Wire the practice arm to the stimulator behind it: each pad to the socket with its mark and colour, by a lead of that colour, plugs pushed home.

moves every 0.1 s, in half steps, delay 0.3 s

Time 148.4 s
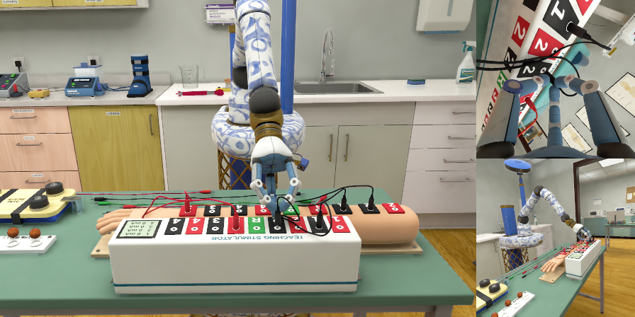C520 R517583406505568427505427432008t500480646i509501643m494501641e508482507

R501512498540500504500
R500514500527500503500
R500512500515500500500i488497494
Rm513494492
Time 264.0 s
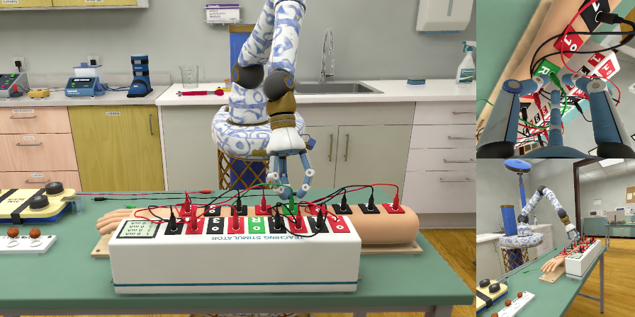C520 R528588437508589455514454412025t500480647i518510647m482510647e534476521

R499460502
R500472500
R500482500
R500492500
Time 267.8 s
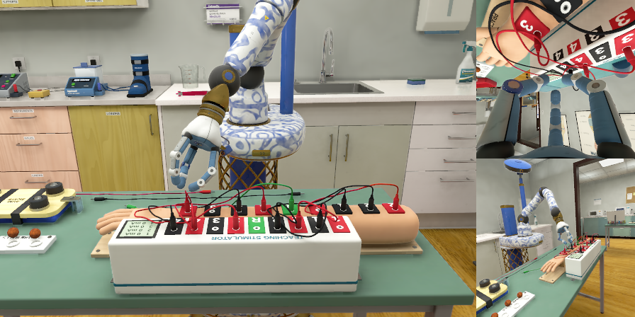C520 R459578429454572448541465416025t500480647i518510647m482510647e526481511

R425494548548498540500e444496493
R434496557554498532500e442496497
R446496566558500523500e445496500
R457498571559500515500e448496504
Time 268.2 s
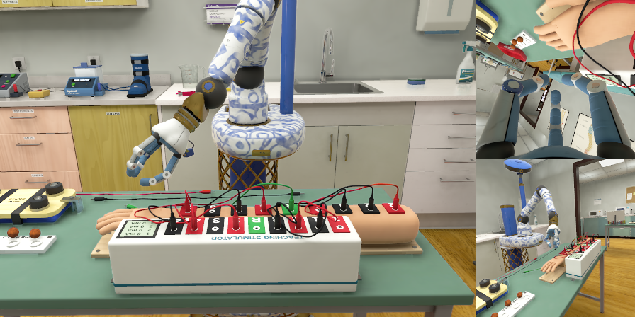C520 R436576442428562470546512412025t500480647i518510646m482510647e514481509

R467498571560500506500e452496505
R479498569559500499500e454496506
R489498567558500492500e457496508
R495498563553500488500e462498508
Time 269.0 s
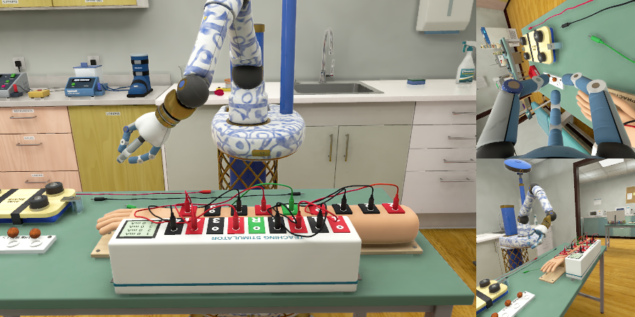C520 R427576471428566520550570449025t500480647i518510646m482510647e495478512

R508496523521498487500
R505498513513498490500
R501498507506500496500
hold
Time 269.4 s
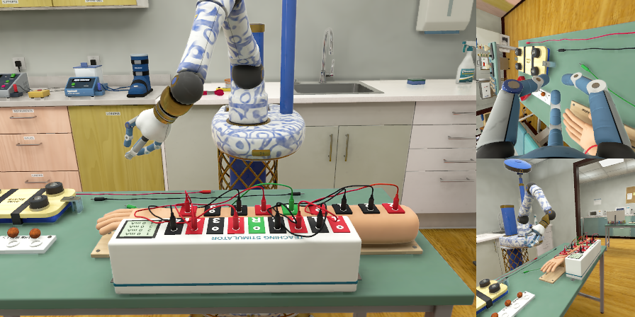C520 R429575479435568533558573465025t500480647i518510646m482510647e491478513

R500500500
hold
hold
R502510501
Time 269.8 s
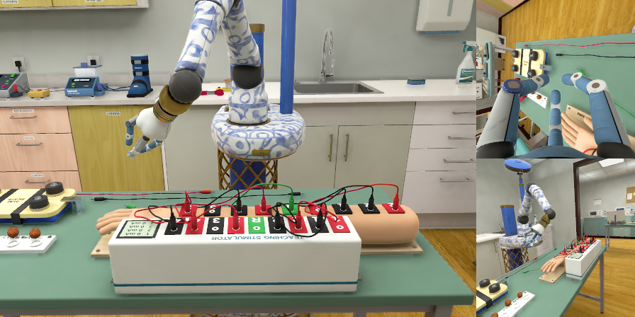C520 R429575479436568535560573467025t500480647i518510646m482510647e490478513

R502524501
R503540499
R505554498
R511570494
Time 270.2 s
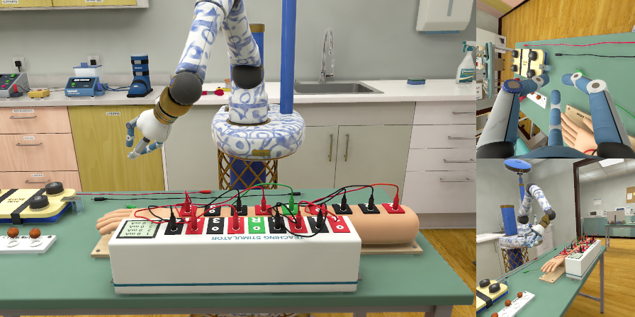C520 R429579479436568535560573467025t500480647i518510646m482510647e490479512

R517582492
R516586494
R510586498
R499576502
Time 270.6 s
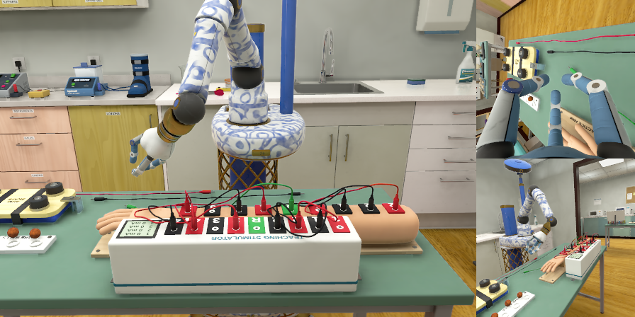C520 R431592478436568535559574467025t500480647i518510646m482510647e490488505

R491564507
R488548508
R488536508e483524493
R491524505e485516496
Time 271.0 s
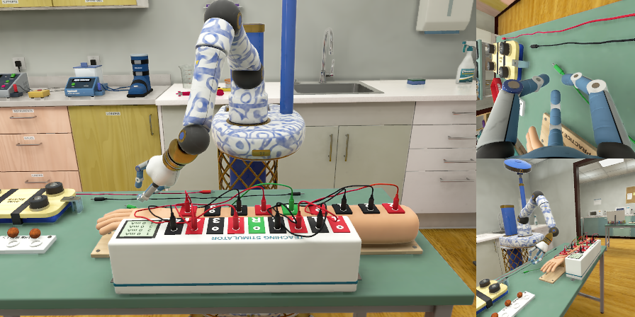C520 R431609478435568535559574467025t500480647i518510646m482510647e489499497

R494514504501500498500e493510497
R497506501
R499502502
hold
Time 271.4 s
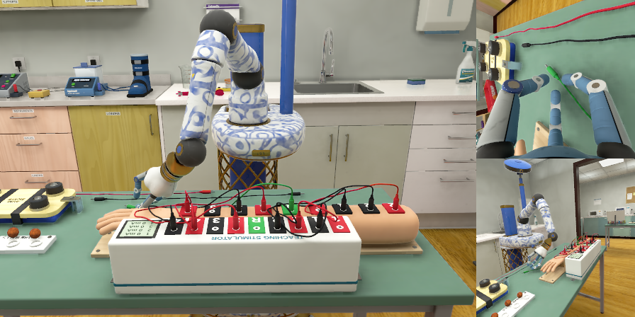C520 R429615479436568535560573467025t500480647i518510646m482510647e487503496

hold
R489502504
R479504508
R476506509
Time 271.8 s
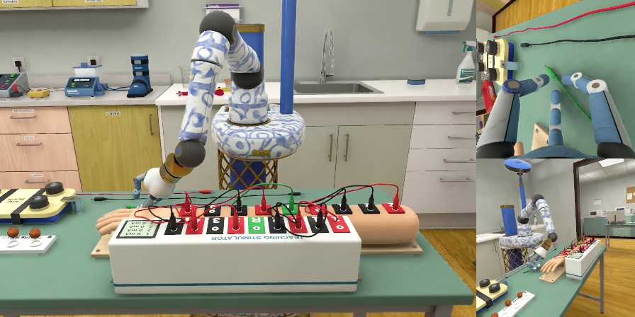C520 R429615480436568535560573468025t500480647i518510646m482510647e487503496

R478506510
R486508507
R495510502
R501512498
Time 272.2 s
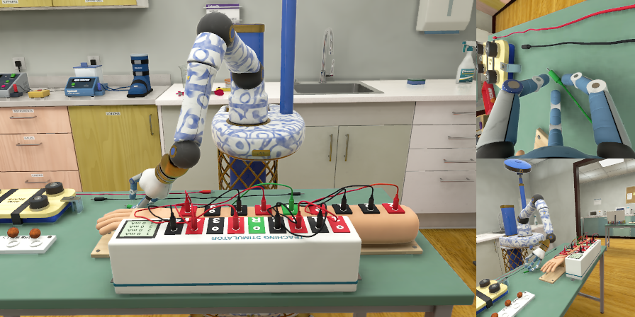C520 R425616482436568536560573468025t500480647i518510646m482510647e485504496

R501510498
R500508500
R499508502m500501500
hold
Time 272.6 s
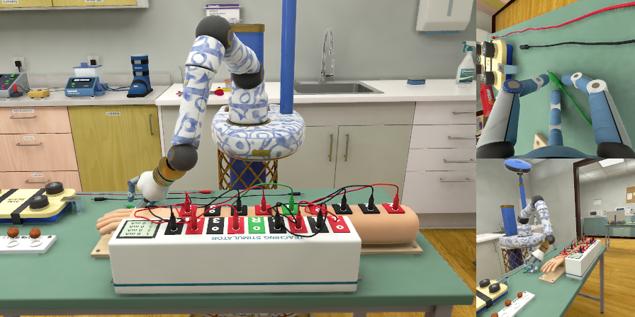C520 R424618482436568536560573468024t500480647i518509646m483509647e484506495

Ri500503501m500504501
hold
Ri500504501m500505501
Rt500505500i493499501m507499501
Ri488496495m512496495
Ri490496495
R500502500i493497496m507498496
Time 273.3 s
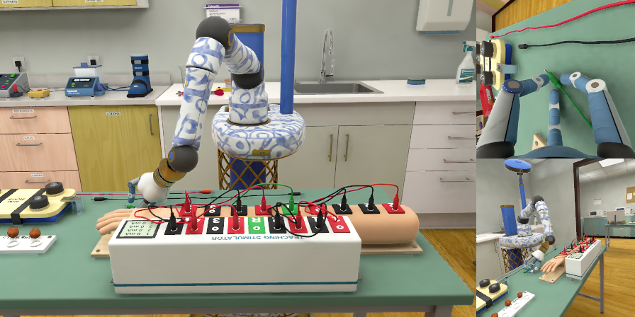C520 R424619482436568535560573467022t500480647i517507646m483507646e484506495

Ri495499498m505499498
Ri494499498m506499498
Ri493499498m507499498
R500500500i493498497m507498497
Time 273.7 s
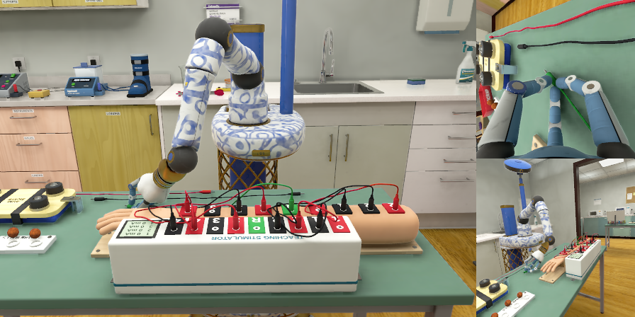C520 R424620482436568535560573468007t500485647i509504643m491504643e484507495

Rm508498497
Ri493499497
hold
hold
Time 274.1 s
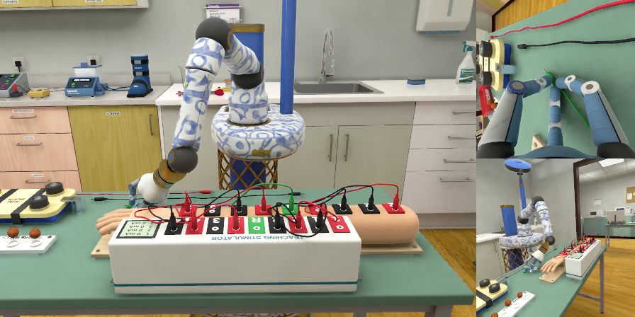C520 R424620482436568535560573468006t500485647i509503644m492503644e484507495

R500484500
R501466498
R506448496499502497500
R515434491496508494500
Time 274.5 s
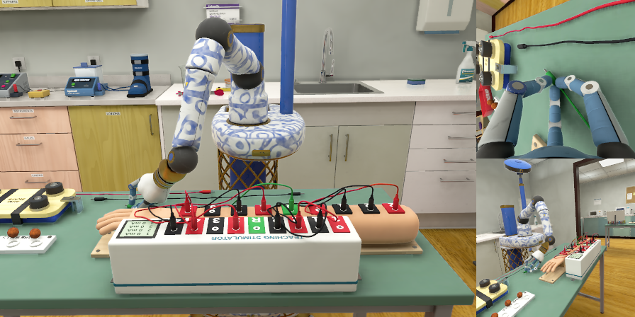C520 R424619482436568535560573468006t500485647i509503644m492503644e484506495

R536422476492516488500
R558416462486526481500
R572420455483532478500
R576426450481534474500
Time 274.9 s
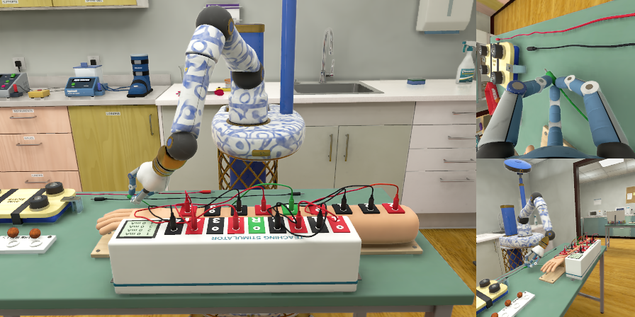C520 R427607480440571536561570464006t500485647i509503644m492503644e485495501

R578432446479534473500
R579434443476536474500
R580436441472536475500
R578440440469536476500
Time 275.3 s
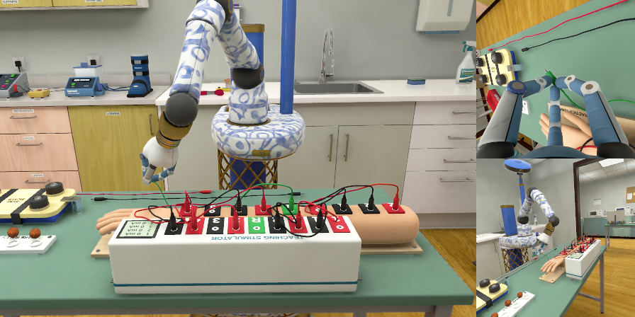C520 R443591470461585537561553441006t500485647i509503644m492503644e484486508

R579444438468536478500
R578448436466534479500
R577452433462532482500
R574456434460532483500
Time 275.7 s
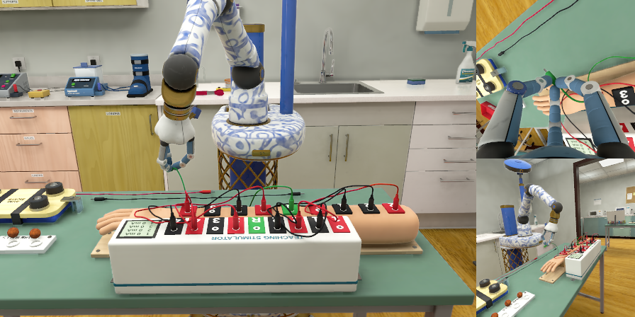C520 R461578457485596524550528418006t500485647i509503644m492503644e485480513

R573462431457530484500
R571466431456528485500
R569472430455526489500
R567480431452524490500
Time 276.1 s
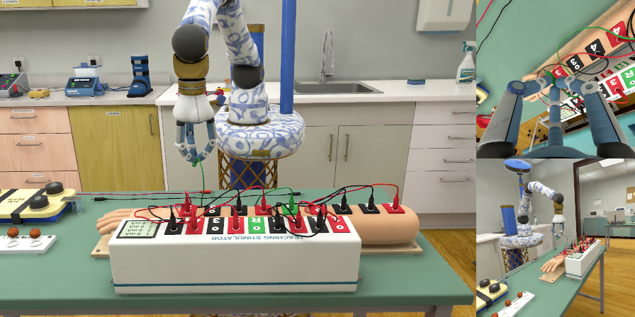C520 R480567441501600494528494404006t500485647i509503644m492503644e489474519

R565488430449520491500
R561496428449518493500
R557508429448516495500
R553522432449512498500
